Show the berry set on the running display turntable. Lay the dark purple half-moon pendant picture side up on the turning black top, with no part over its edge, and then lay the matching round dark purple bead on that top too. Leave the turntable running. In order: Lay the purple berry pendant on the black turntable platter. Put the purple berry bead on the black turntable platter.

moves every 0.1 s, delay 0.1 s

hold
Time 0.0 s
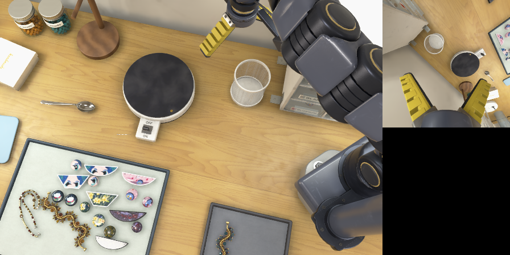C572 R521647339500600500415500448088e531577295

hold
hold
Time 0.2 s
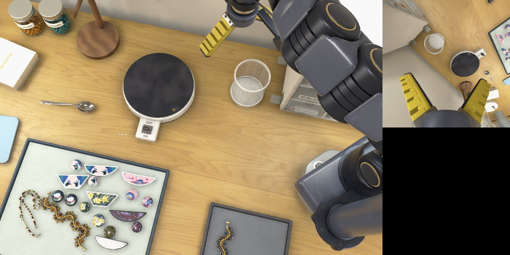C572 R521647339501600500415500448088e531577295

hold
hold
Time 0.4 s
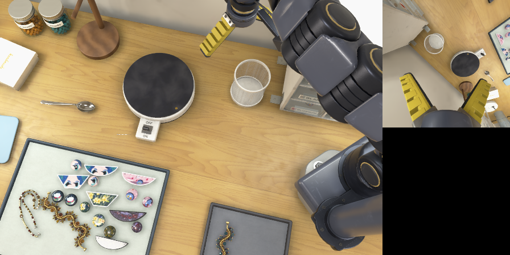C572 R521647339501600500415500448088e531577295

hold
hold
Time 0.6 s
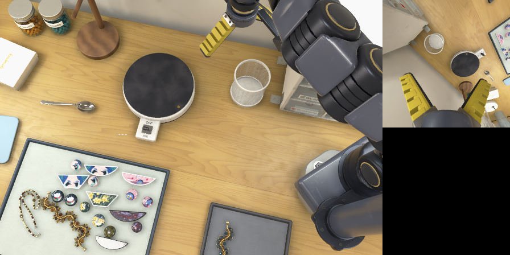C572 R521647339501600500415500448088e531577295

hold
hold
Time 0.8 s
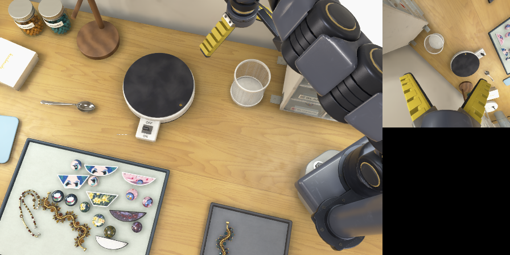C572 R521647339501600500415500448088e531577295

hold
hold
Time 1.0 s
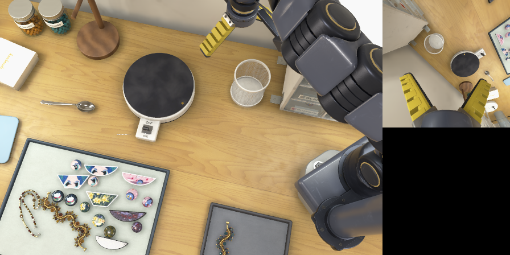C572 R521647339501600500415500448088e531577295

hold
hold
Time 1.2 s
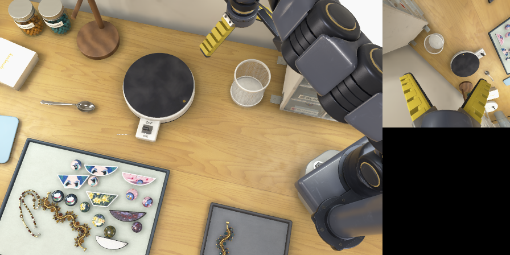C572 R521647339501600500415500448088e531577295

hold
hold
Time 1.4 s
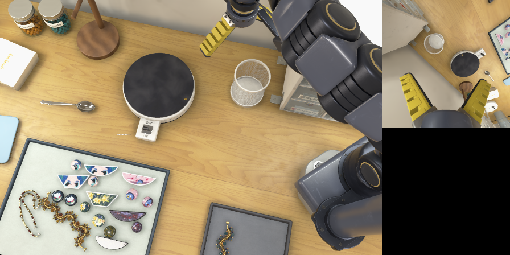C572 R521647339501600500415500448088e531577295

hold
hold
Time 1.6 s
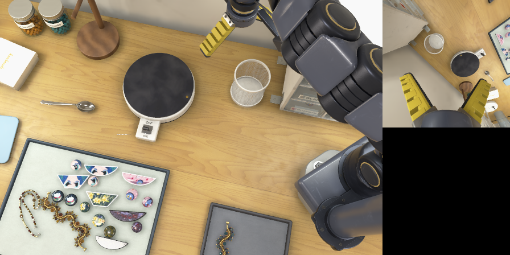C572 R521647339501600500415500448088e531577295

hold
hold
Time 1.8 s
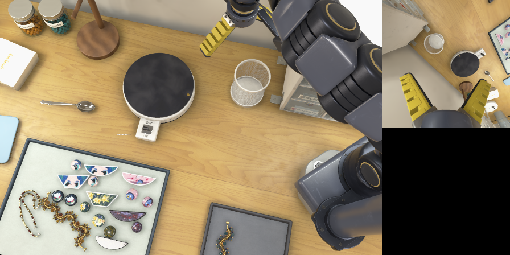C572 R521647339501600500415500448088e531577295

hold
hold
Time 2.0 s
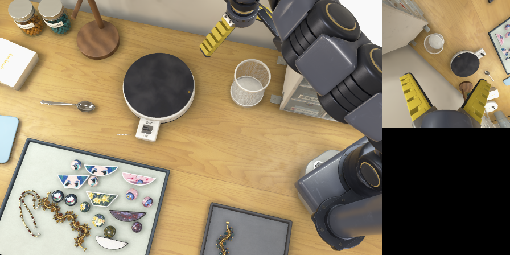C572 R521647339501600500415500448088e531577295

hold
hold
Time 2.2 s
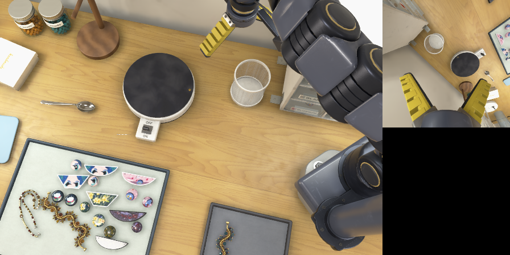C572 R521647339501600500415500448088e531577295

hold
hold
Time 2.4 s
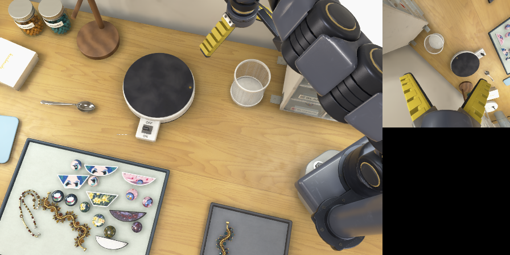C572 R521647339501600500415500448088e531577295

hold
hold
